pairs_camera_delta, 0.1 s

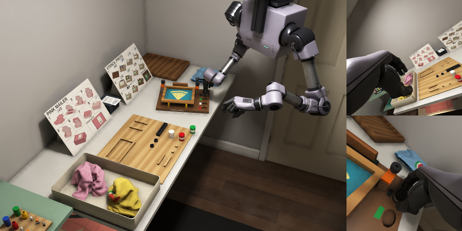R 228 -174 2615, -3 80 59, 10 -59 80, 43, tips 15 18 124, 23 76 125, 5 76 125, -11 40 66, -27 38 59. L 274 -12 1790, -53 61 59, 82 56 16, 40, tips 15 -19 124, 23 -74 126, 5 -74 125, -11 -40 66, -27 -38 59. Base. Camera 1450, 1 -81 -59

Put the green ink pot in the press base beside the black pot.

R: position x=-1 y=-22 z=-17 rotation rx=+0.0 ry=-4.0 rz=-2.9 grip=+3 thumb thumb_x=+0 thumb_y=-2 thumb_z=+0 index index_x=+0 index_y=+2 index_z=+0 middle middle_x=+0 middle_y=+2 middle_z=+0 ring ring_x=+0 ring_y=+0 ring_z=-1 little little_x=+0 little_y=+0 little_z=+0 | L: position x=+0 y=+0 z=+0 grip=-1 thumb thumb_x=+0 thumb_y=-1 thumb_z=+0 index index_x=+0 index_y=+1 index_z=+0 middle middle_x=+0 middle_y=+0 middle_z=+0 ring ring_x=+0 ring_y=+0 ring_z=+0 little little_x=+0 little_y=+0 little_z=+0
